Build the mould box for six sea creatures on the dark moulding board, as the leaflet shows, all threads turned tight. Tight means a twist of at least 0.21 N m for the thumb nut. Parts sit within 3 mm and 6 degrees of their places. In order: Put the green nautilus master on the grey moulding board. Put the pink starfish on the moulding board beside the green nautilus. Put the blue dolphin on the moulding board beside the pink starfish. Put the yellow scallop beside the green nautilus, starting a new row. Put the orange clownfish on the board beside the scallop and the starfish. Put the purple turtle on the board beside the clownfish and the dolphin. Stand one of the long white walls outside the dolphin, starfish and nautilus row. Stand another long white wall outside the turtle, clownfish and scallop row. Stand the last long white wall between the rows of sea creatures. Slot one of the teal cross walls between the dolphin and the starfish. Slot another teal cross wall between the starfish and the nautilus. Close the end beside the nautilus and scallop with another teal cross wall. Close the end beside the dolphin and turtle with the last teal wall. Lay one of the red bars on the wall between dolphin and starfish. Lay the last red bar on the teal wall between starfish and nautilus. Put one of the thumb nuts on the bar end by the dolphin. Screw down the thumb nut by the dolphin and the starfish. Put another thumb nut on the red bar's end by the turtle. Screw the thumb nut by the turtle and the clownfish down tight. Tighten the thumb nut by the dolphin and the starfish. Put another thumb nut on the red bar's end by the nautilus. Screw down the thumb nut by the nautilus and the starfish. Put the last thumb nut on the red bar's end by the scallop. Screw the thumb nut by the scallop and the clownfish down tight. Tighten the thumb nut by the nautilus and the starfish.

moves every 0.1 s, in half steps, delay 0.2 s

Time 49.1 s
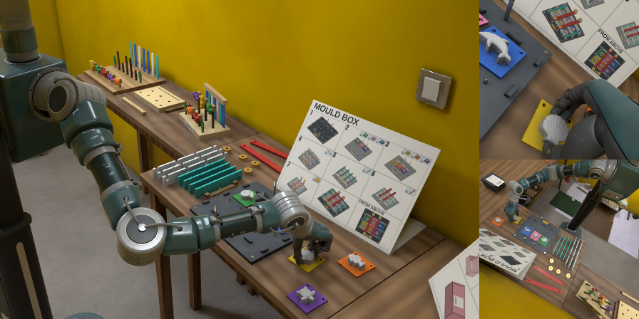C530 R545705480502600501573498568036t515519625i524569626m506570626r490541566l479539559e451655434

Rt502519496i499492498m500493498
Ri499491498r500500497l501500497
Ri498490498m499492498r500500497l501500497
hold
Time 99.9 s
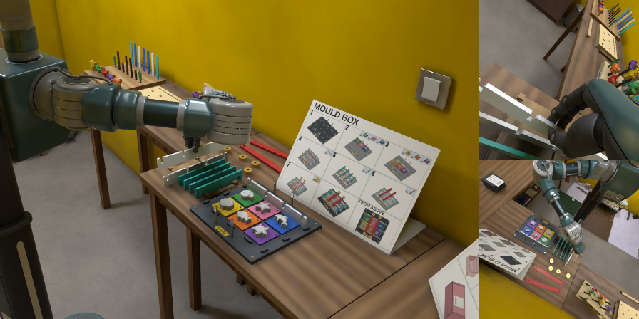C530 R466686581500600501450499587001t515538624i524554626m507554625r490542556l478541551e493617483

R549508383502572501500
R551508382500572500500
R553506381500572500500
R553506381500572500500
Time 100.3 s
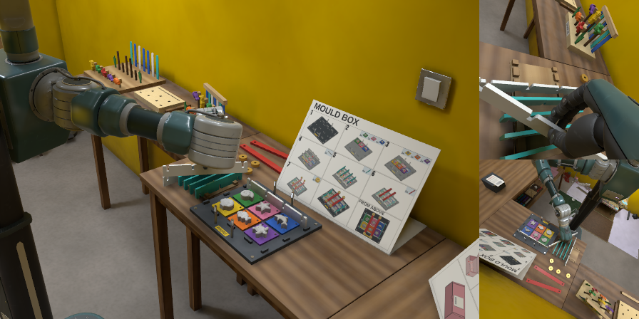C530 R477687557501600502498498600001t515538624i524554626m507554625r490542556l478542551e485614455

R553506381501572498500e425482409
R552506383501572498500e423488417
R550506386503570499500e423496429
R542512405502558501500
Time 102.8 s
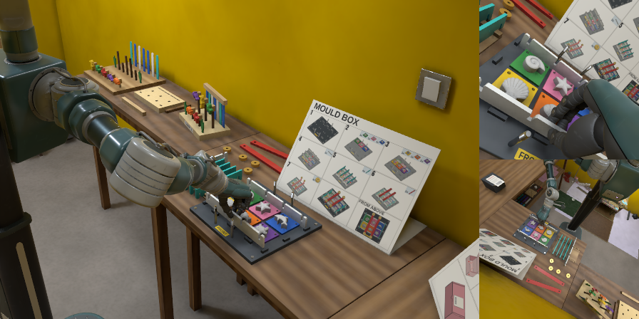C530 R498697512505600506579493561001t516538624i524554626m507554625r490542556l478542551e458611423

R499508502
R499508502
hold
hold
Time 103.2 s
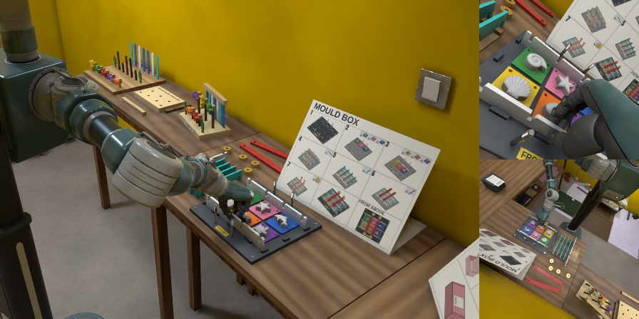C530 R498699512505600506579493561001t516538624i524554626m507554625r490542556l478542551e459612424

hold
Rt501506498i499496498m500497498
Rt500499500i500499500m500499500
Ri500501500m500501500
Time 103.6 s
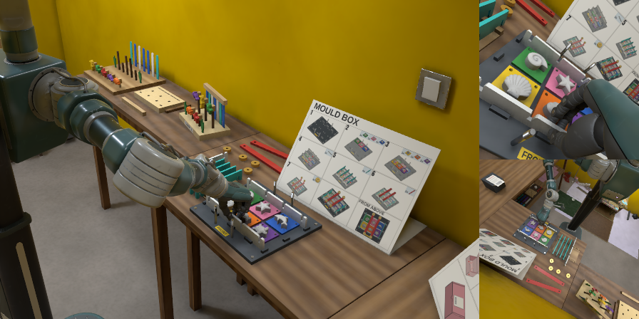C530 R498699512505600506579493561001t515538624i524554626m507554625r490542556l478542551e459612424

Rt500499500i500502500m500502500
Rt500499500i500503500m500503500
Rt500498500i500503500m500503500
Rt500495500i500506500m500505500r500500503l501498502
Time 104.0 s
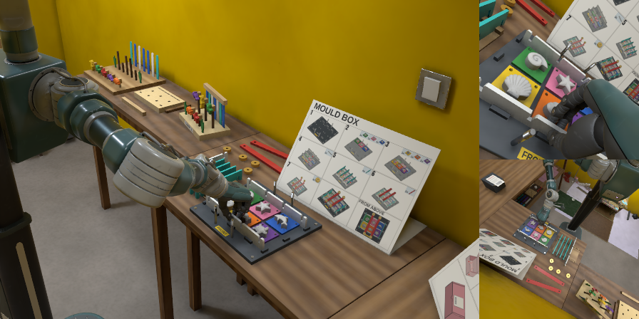C530 R498700512505600506579493561004t515536624i524555626m507556625r490542556l478542551e459612424

Rt500496500r500499504l501497503
Rt500498500r500497504l500498505
Rr500499505l500499504
hold
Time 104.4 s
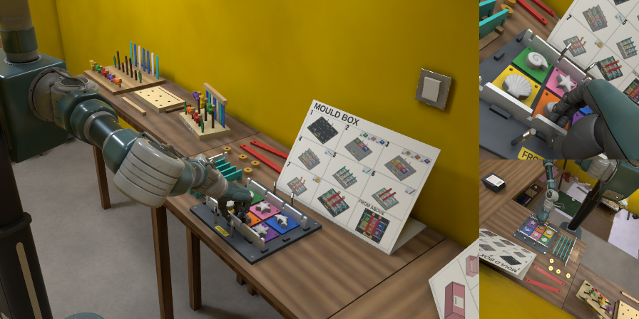C530 R498700512505600506579493561013t515532624i524561625m507561625r490542558l479540553e459612424

Rr500500504l501500502
R497500501r500500502l501500502
Rr500500502
Rr500500502l500500502
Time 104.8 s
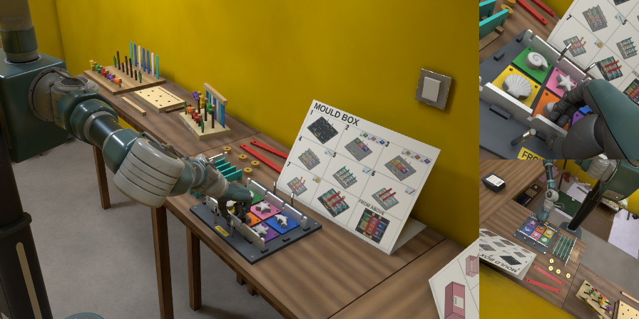C530 R498700512505600506579493561015t515532624i524562626m507561625r490541563l478539557e459612424

R497496501
R499478502
R494458508500496500500
R480452540498474499500
R466462576496452499500
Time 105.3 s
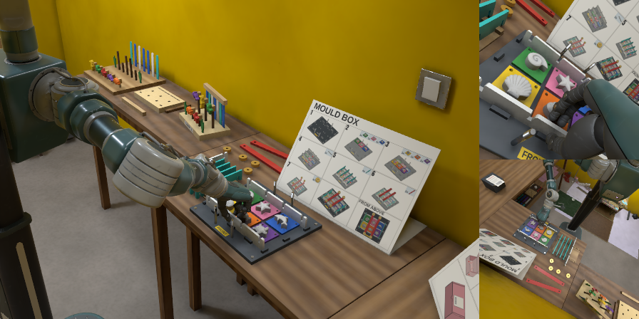C530 R498698512505600506579493561015t515532624i524562626m507561625r490540566l479539560e459612424

R456480606496436499500
R453496613496430499500
R449504616496426499500
R449504616496424499500
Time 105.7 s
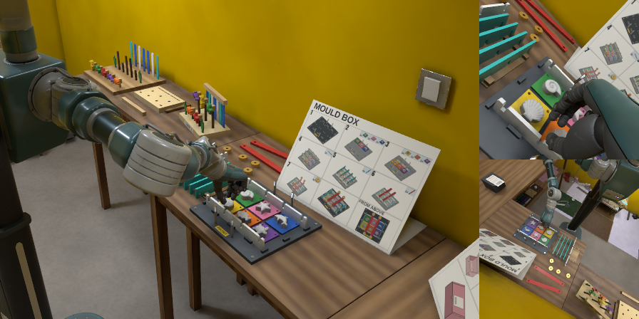C530 R492691524504600505559494580015t515532624i524562626m507561625r490540566l479539560e465609429

R448502617497424501500
R447502614497426501500
R447502614497426501500e560522620
R448502613497426501500e552516631
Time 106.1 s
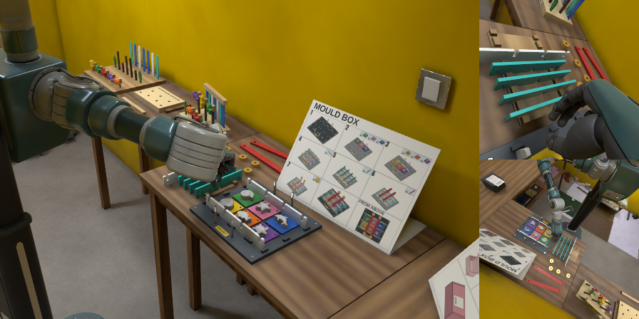C530 R483691547503600503512496599015t515532624i524562626m507561625r490540566l479539560e480613446

R451500612497426501500
R449502606499428502500
R458508585499442502500
R468512560500460500500
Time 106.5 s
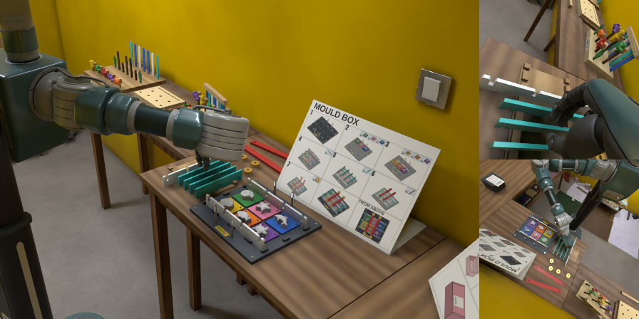C530 R474692571501600502463499593015t515532624i524562626m507561625r490540566l479539560e491617472

R482514529500478500500
R492510509
hold
hold
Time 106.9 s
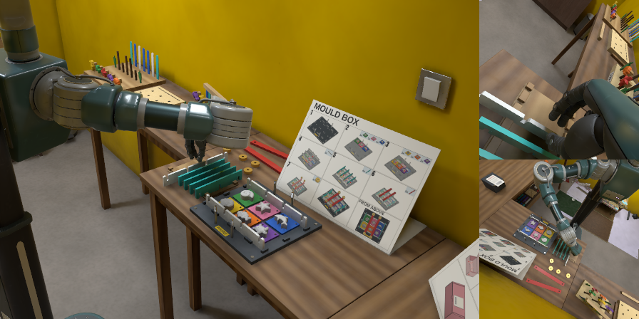C530 R467694584500600501436499577015t515532624i524562626m507561625r490540566l479539560e493621490

hold
R497500501
hold
R496508499
R496522499
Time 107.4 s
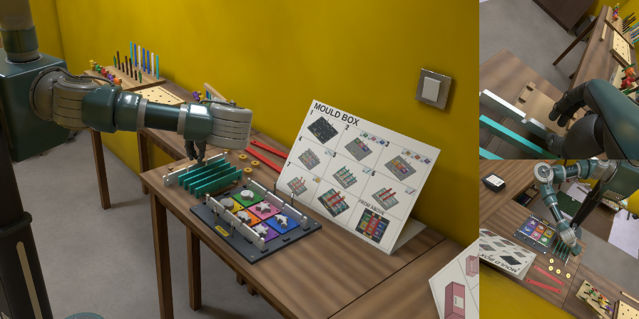C530 R467695584500600501436499577015t515532624i524562626m507561625r490540566l479539560e493622491

R497530498500502500500
R498526499
R498514499
hold
